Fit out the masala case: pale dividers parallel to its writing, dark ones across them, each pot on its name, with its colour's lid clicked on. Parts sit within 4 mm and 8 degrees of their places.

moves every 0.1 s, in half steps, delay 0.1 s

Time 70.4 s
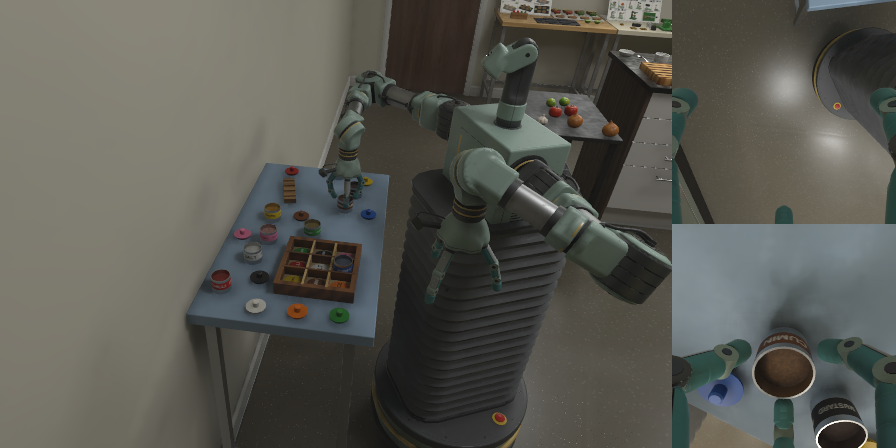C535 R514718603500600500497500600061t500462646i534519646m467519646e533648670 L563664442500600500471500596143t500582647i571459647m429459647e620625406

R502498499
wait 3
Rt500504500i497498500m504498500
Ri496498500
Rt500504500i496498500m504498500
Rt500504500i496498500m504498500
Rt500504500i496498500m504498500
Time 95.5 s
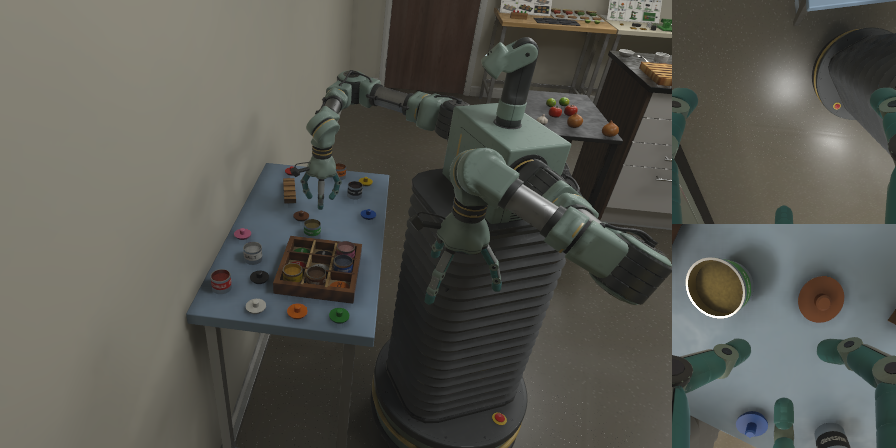C535 R495709588500600500500500600061t500461647i533519646m467519646e517643652 L563664442500600500471500596143t500582647i571459647m429459647e620625406

R531502647500518500500
R531502647502518499500
R531504647502518499500
R531504647502520499500
R531504647500520500500
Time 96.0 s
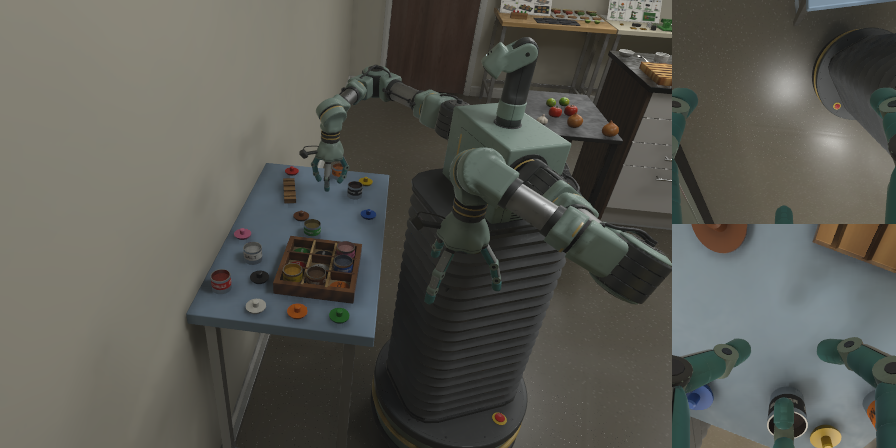C535 R501710617500600500512500599061t500461647i533519646m467519646e538645673 L563664442500600500471500596143t500582647i571459647m429459647e620625406

R531502647500520500500
R531502647500518500500
R530502640502518499500
R529502630502518499500
R524502608502516499500e574510519
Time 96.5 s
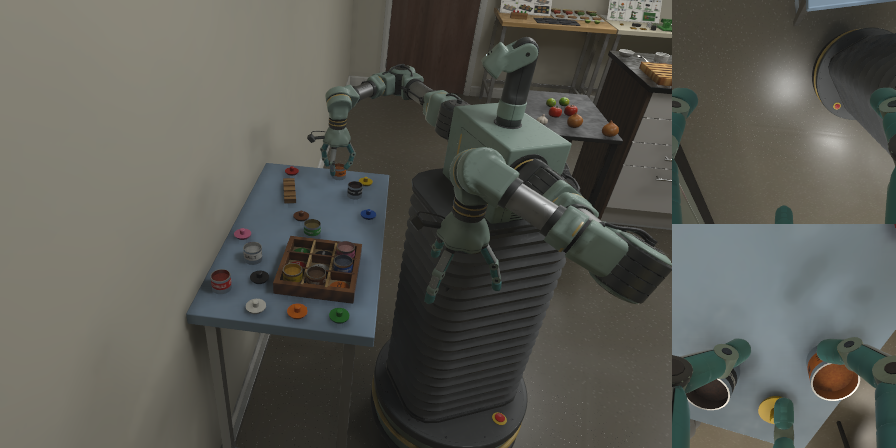C535 R506711645500600499524501597061t500461647i533519646m467519646e562647686 L563664442500600500471500596143t500582647i571459647m429459647e620625406

R520500583502514499500e555512514
R512500552
hold
hold
hold
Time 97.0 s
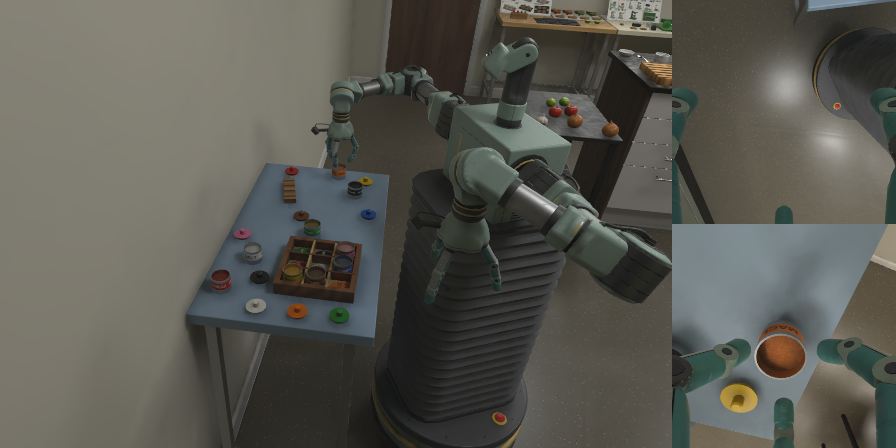C535 R509712658500600500531500595061t500461647i533519646m467519646e572649688 L563664442500600500471500596143t500582647i571459647m429459647e620625406

hold
hold
hold
R504496498
R503496496
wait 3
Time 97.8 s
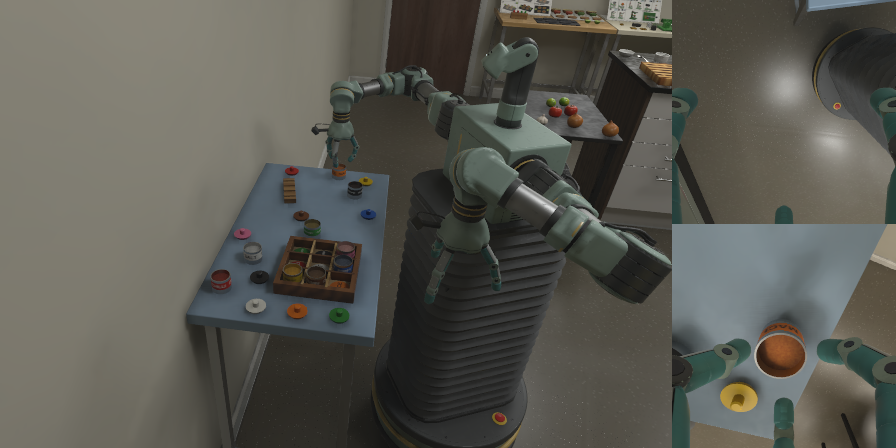C535 R509712658501600500531500595061t500461647i533519646m467519646e572649688 L563664442500600500471500596143t500582647i571459647m429459647e620625406

hold
R503514496499500503500
R503530494
R503540494
R503536496
R502524499
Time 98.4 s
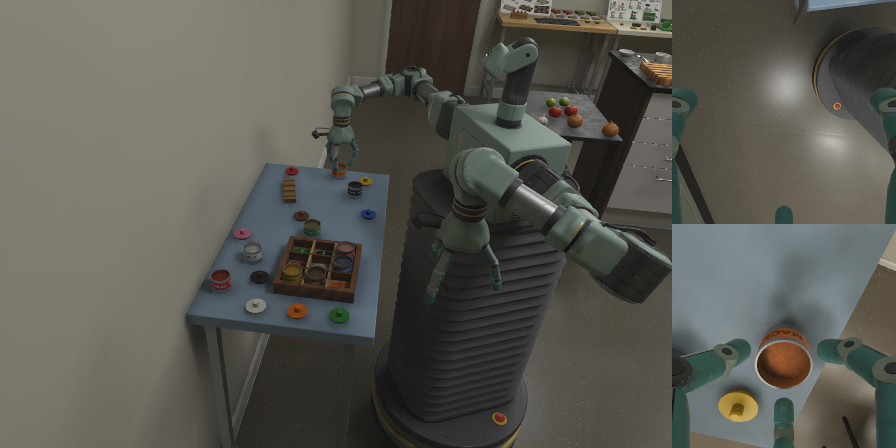C535 R509716657500600500531500595061t500461647i533519646m467519646e572649688 L563664442500600500471500596143t500582647i571459647m429459647e620625406

R502512499
hold
hold
hold
Rt500505500i497498501m503498501
hold
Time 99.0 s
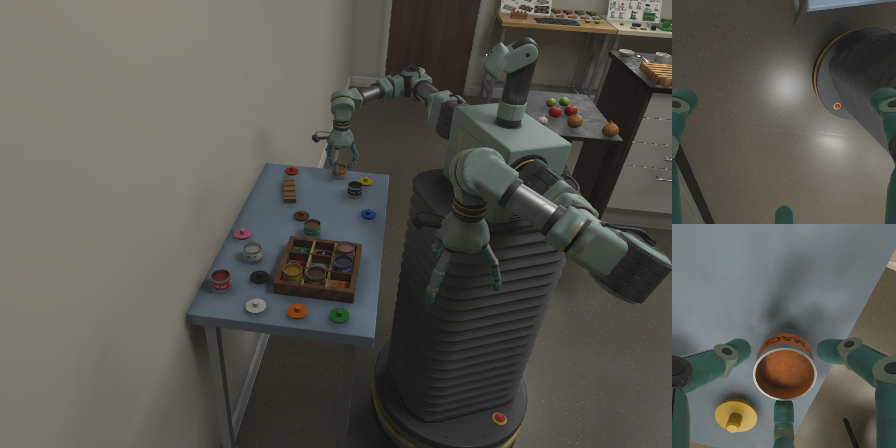C535 R509719657499600500531500595061t500461647i533519646m467519646e572649688 L563664442500600500471500596143t500582647i571459647m429459647e620625406

Rt500506500i496498500m504498500
Rt500506500i495497500m505497500
Rt500504500i495497500m505497500
Rt500507498i491495497m509495497
Rt500513495i484491493m516491493
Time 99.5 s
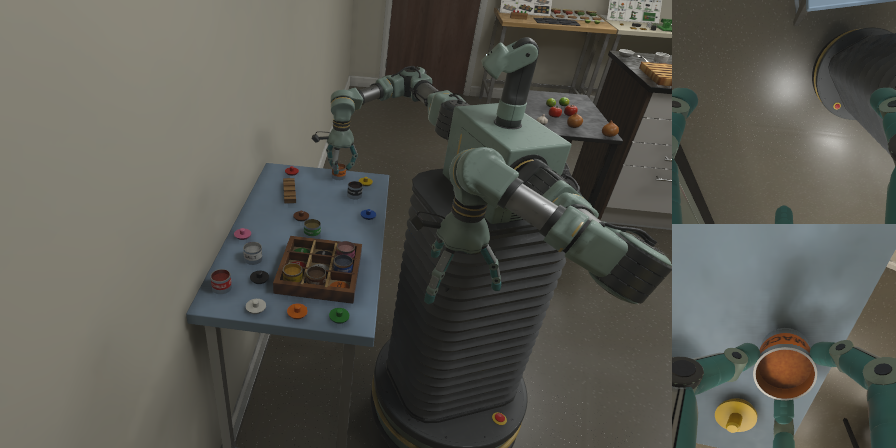C535 R509719657499600500531500595048t500469647i528516647m472516647e572649688 L563664442500600500471500596143t500582647i571459647m429459647e620625406

Rt500514495i483490493m517490493
R502492499t500511496i485492494m515492494
R501470497i486492495m514492495
R501442490
R501422461m513493495
